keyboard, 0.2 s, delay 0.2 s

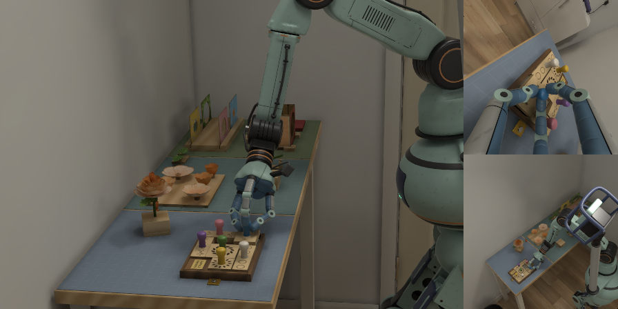R 6 646 1466, -20 57 -80, -90 -42 -7, 15, tips 0 -13 146, 15 9 147, -13 8 146. Base. Camera 1502, -1 32 95, 100 4 0

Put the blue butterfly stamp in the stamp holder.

> d1 f3 w1 x14
